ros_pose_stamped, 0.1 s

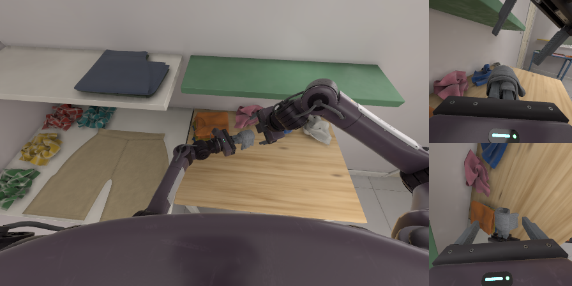R 501 -176 246, 42 17 -89, -83 -34 -45, 97. L 520 -138 172, 37 -93 -7, -93 -37 2, 4. Base. Head 0 58. Camera 124 -2 756, 53 0 -85, 0 -100 0
right_pose: {position: {x: 0.5008, y: -0.1764, z: 0.2463}, orientation: {x: -0.807, y: 0.543, z: -0.130, w: 0.191}}
right_gripper: {position: 0.0965}
left_pose: {position: {x: 0.5195, y: -0.1384, z: 0.1719}, orientation: {x: 0.609, y: -0.404, z: 0.561, w: 0.389}}
left_gripper: {position: 0.0039}
base: {forward: 0.0000, left: 0.0000, turn_left: 0.000}
head: {pan: -0.001, tilt: 1.013}

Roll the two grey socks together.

right_pose: {position: {x: 0.5009, y: -0.1754, z: 0.2379}, orientation: {x: -0.807, y: 0.543, z: -0.130, w: 0.191}}
right_gripper: {position: 0.1065}
left_pose: {position: {x: 0.5195, y: -0.1384, z: 0.1719}, orientation: {x: 0.609, y: -0.403, z: 0.561, w: 0.389}}
left_gripper: {position: 0.0000}
